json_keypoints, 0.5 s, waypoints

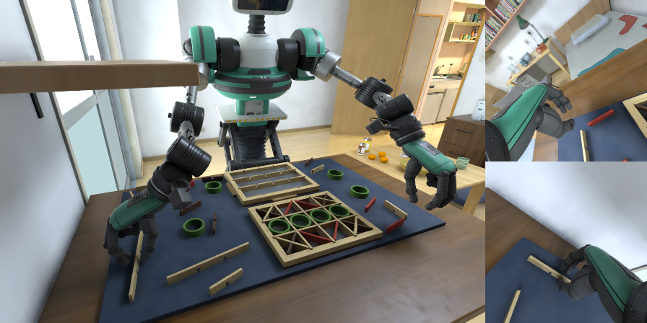R 624 -403 35, 1 -8 -100, 4 -100 8, 19, tips 15 30 124, 24 64 125, 7 64 125, -10 40 66, -22 39 59. L 658 223 83, 8 2 -100, -95 -30 -8, 19, tips 15 -30 124, 23 -63 125, 6 -64 125, -10 -40 66, -21 -39 59. Base. Camera 1014 -281 384, -89 21 -40, 23 97 -1
{"right": {"points": [623.0, -393.4, 154.7, 622.9, -383.7, 33.5, 624.3, -422.6, 36.7], "thumb": [15.0, 29.9, 124.3], "index": [23.8, 63.7, 125.2], "middle": [6.6, 64.1, 125.2], "ring": [-10.3, 39.9, 65.9], "little": [-21.8, 38.9, 59.5]}, "left": {"points": [648.6, 221.0, 202.3, 639.9, 217.6, 81.1, 677.0, 229.1, 84.3], "thumb": [15.1, -29.6, 124.5], "index": [23.5, -63.5, 124.9], "middle": [5.9, -63.6, 125.4], "ring": [-10.1, -40.4, 65.7], "little": [-21.1, -39.1, 59.4]}, "base": [0.0, 0.0, 0.000]}

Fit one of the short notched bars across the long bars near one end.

{"right": {"points": [623.1, -393.3, 150.7, 623.5, -391.8, 30.2, 624.3, -414.3, 32.1], "thumb": [15.1, 38.1, 124.4], "index": [23.8, 54.6, 125.3], "middle": [6.6, 54.5, 125.3], "ring": [-10.3, 39.8, 65.7], "little": [-21.5, 38.9, 59.6]}, "left": {"points": [648.5, 221.0, 202.3, 639.7, 217.6, 81.1, 677.0, 229.2, 84.4], "thumb": [15.2, -29.6, 124.4], "index": [24.0, -64.0, 124.7], "middle": [5.8, -63.8, 125.5], "ring": [-10.2, -40.6, 65.5], "little": [-20.8, -39.1, 59.3]}, "base": [-0.1, 0.0, 0.000]}
